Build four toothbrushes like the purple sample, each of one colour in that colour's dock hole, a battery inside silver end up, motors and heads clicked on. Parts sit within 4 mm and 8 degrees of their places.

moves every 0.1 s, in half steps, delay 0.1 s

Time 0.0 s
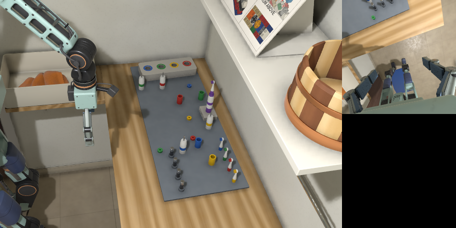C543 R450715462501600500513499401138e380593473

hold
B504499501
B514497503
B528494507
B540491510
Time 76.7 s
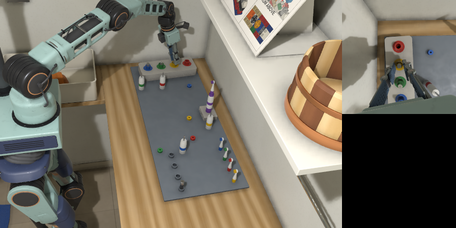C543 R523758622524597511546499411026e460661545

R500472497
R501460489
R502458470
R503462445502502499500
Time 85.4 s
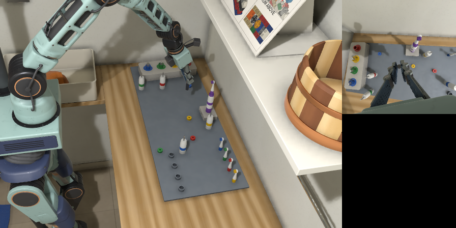C543 R534734561535591522554500416013e465615499

R505504608502490499500
R506506606502490499500
R505506605502490499500
R506508606502492499500
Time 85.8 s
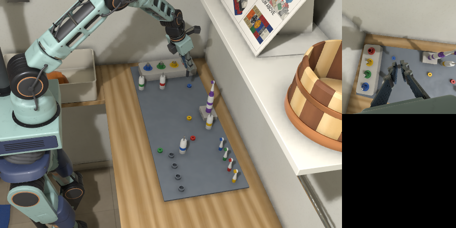C543 R535735582533591524560500420013e468622508

R505510608502492499500
R505512608502492499500
R507516604502492499500
R505522602502494499500
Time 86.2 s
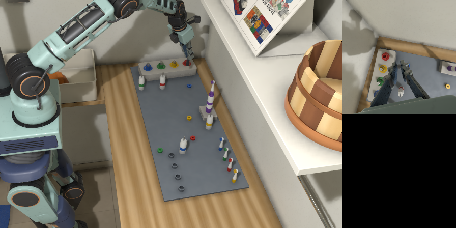C543 R537738605531591526564500424013e471636521

R506526586502496499500
R504528568502496496500
R503528540
R503526520502498499500
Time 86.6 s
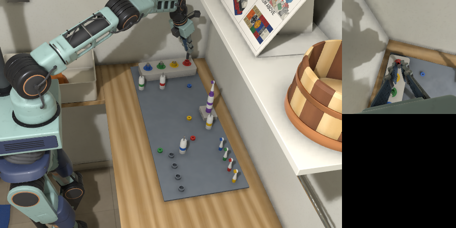C543 R538743624530591527567500426013e470655535

R503516508
R501506502
R500500500
hold
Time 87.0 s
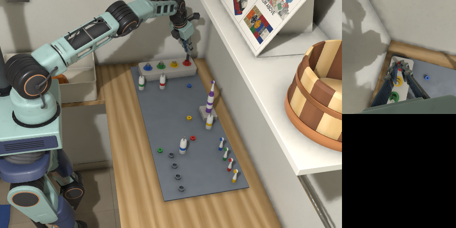C543 R538747627530591528568500427013e469661537

hold
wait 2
R499502498
R499504498
R499506498
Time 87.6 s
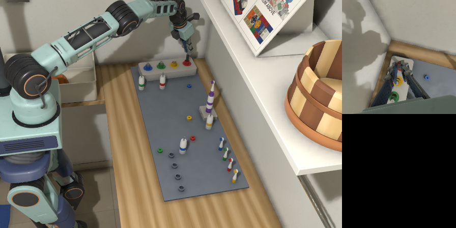C543 R538747626530591528568500427013e469660537

R500508500
R500510500
R500512500
R500512500
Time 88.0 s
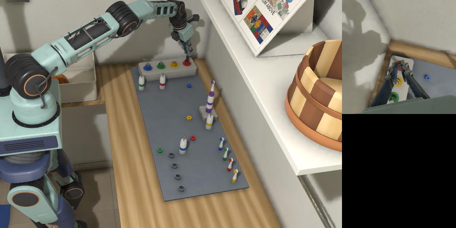C543 R538749626530591528568500427013e469661537

R500512500
R500510500
R500510500
R500510500
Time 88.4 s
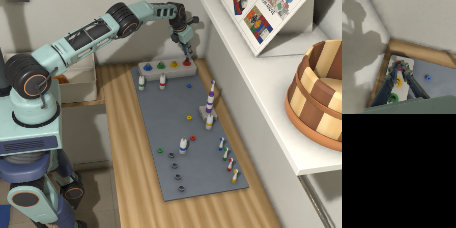C543 R538752626530591528568500427013e469663537

R500512500
R500512500
R500510500
R500510500
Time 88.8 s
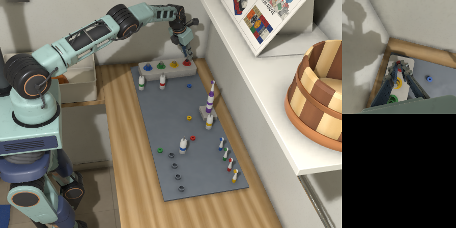C543 R538754626530591528568500427013e469664537

R500512500
R500512500
R500510500
R500508500
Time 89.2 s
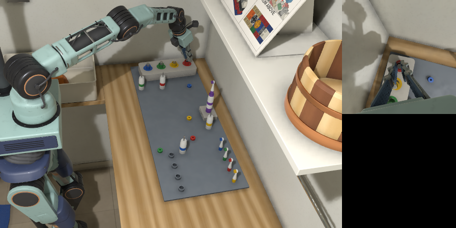C543 R538757626530591528568500427013e469666538

R500506500
R500504500
hold
hold
R500502500498500501513
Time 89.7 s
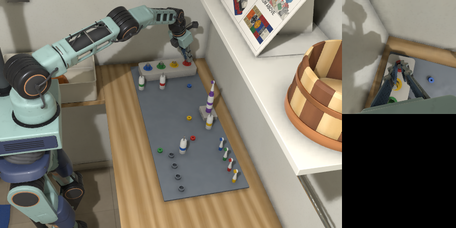C543 R538758626531591528568500427013e469666538

hold
hold
hold
hold
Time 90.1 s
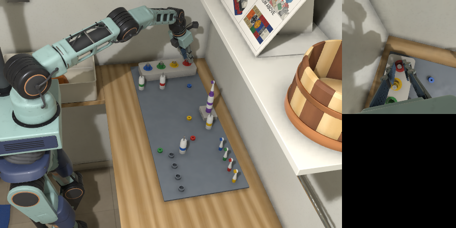C543 R538758626530591528568500427026e469667538

hold
R500494500
R500484500
R498472497
R492464493498502501500
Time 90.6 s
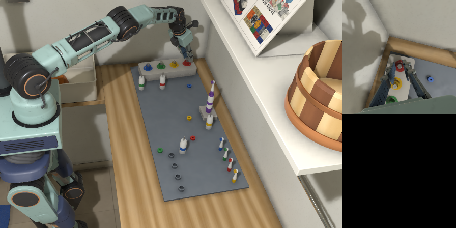C543 R538755626530591527568500427026e469665538

R481460485498506504500e501450484
R460464471498510507500e499426476
R439470454496514508508e492408471
R425474442493520511500
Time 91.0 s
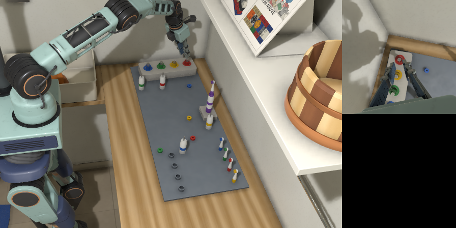C543 R532748621529593525564501423026e469654535

R415478436491526515511
R413482436491528517500
R411484434489528519500
R413486433489528519500
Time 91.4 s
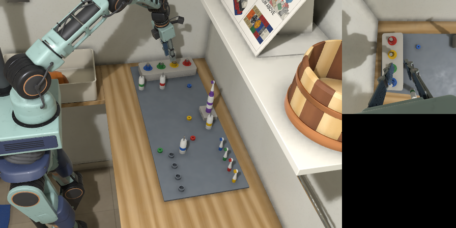C543 R513743608523596515548502412037e464635529

R411490434489528519500
R413496436489526516500
R421504440491522515500
R432514449493516511500
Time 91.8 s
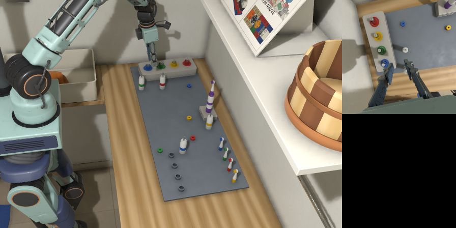C543 R492742592513599505528501404037e455621524

R452520464496510508500
R471524482496506505500e504504499
R487520493498504504500
R496512498
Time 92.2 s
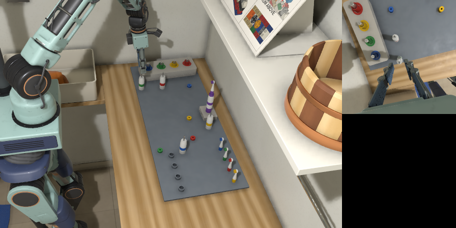C543 R485746587509600502522500402037e455620523

R500504500
hold
hold
hold
R500508500
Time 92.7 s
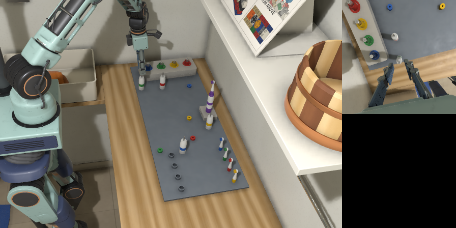C543 R485747587509600502522500402037e455620523

R500518500
R501534502
R500548500
R500558500
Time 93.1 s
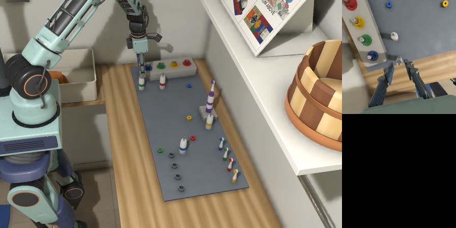C543 R485754587508600502522500402037e457624526

R500560500
R500550500
R500534500
R500518500
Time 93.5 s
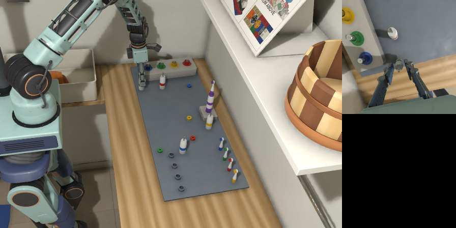C543 R485765587508600502522500402037e458630530

R500508500
hold
hold
R500500500500500500472
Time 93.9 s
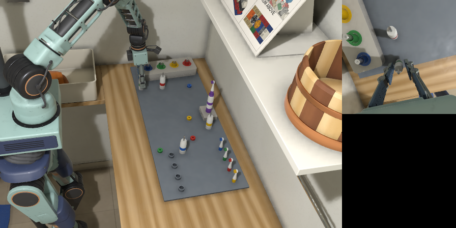C543 R485766587508600502522500402037e458631531

hold
hold
hold
hold
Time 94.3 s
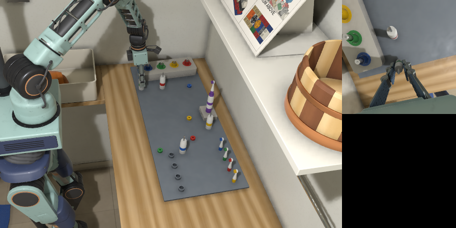C543 R485766587509600502522500402024e458631531

hold
hold
hold
R500490500
R501478502
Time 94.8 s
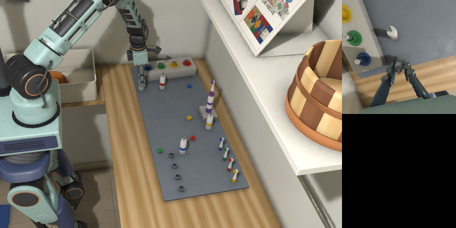C543 R485766587508600502522500402023e458630531

R507464512
R518452527
R531448544
R543446563
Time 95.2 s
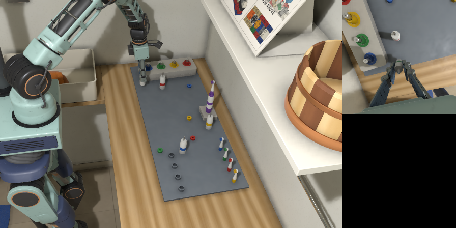C543 R488757591509600502522500402023e458629529

R549448573
R553450578
R551460576
R548470569
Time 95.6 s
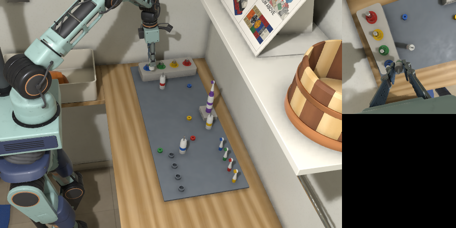C543 R499746606508600501522499402023e460639536

R538486556
R529500541
R518514524
R509520511
